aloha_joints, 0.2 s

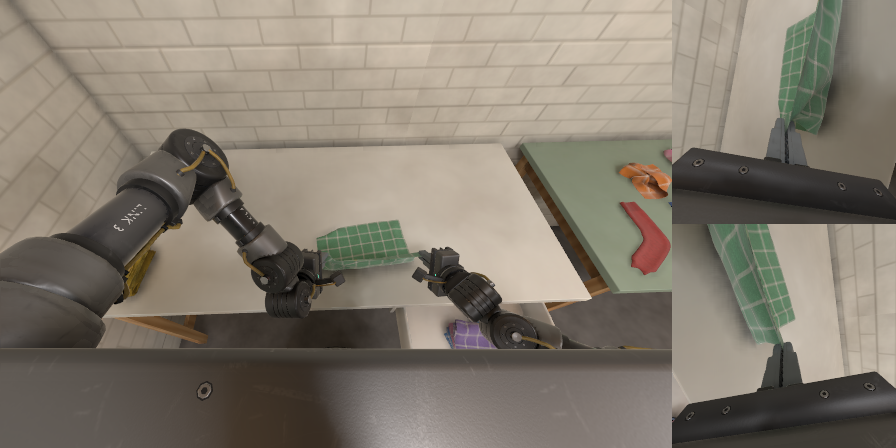R joints 4 49 -60 127 31 -53 -50, 426 -246 933, 75 16 -64, 64 1 77, 2. L joints 76 2 -140 119 -24 -87 79, 419 36 933, 74 -29 -61, -64 -2 -77, 2. Torso joints 889. Base. Head 0 57. Camera 120 0 1571, 54 0 -84, 0 -100 0
[1.333, 0.036, -2.451, 2.080, -0.417, -1.522, 1.380, 0.02, 0.068, 0.858, -1.052, 2.212, 0.535, -0.925, -0.865, 0.02, 0.889, 0.000, 0.000, 0.000, 0.002, 0.999]

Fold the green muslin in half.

[1.313, 0.039, -2.444, 2.072, -0.418, -1.528, 1.368, 0.00, 0.056, 0.855, -1.055, 2.205, 0.543, -0.914, -0.872, 0.00, 0.889, 0.000, 0.000, 0.000, 0.002, 0.999]
